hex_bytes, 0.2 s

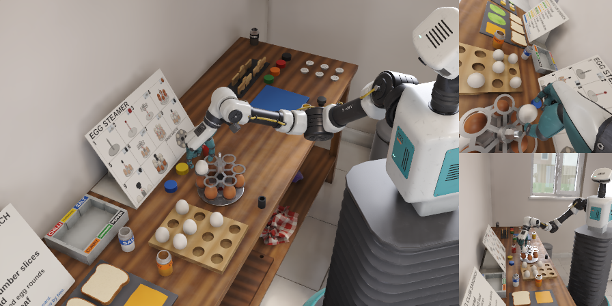R -107 1133 1220, 2 100 1, -89 2 -46, 33, tips 15 14 124, 15 80 125, 7 44 74, -10 40 66, -21 39 59. Base. Camera 1268, -1 67 74, 100 1 0

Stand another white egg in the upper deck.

83D828704800800800A97800800800800800800800800800800800800800800800800800800
